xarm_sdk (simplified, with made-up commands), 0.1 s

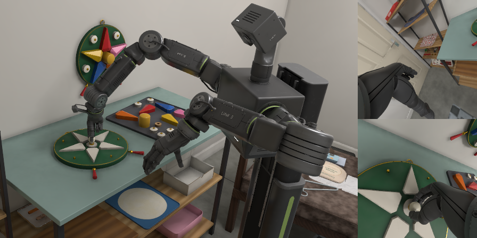R 548 -358 50, 3 34 -94, -6 -94 -34, 18, tips 13 24 104, 20 54 105, 6 55 105, -9 35 48, -18 35 43. L 408 179 258, 0 0 -100, -100 0 0, 81, tips 13 10 103, 18 -89 104, 3 -90 105, -11 -90 102, -24 -88 86. Base. Camera 684 1003 831, -31 -84 -44, -95 30 10
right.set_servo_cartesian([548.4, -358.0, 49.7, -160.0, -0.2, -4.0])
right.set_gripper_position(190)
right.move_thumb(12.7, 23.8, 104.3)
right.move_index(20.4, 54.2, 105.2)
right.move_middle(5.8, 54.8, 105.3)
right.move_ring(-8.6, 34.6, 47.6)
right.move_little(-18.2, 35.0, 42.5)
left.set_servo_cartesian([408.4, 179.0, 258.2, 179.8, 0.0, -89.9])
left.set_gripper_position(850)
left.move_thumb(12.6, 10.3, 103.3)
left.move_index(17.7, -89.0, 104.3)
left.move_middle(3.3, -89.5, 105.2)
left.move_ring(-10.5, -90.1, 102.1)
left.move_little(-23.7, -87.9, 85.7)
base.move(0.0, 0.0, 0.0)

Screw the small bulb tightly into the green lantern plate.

right.set_servo_cartesian([547.8, -358.1, 50.9, -159.8, -0.2, -5.9])
right.set_gripper_position(32)
right.move_thumb(14.4, 42.5, 98.5)
right.move_index(19.1, 45.3, 102.5)
right.move_middle(4.8, 46.1, 101.2)
right.move_ring(-8.6, 35.4, 46.9)
right.move_little(-17.6, 34.3, 43.0)
left.set_servo_cartesian([407.9, 178.8, 258.5, 179.9, 0.0, -90.0])
base.move(-0.1, 0.0, 0.0)
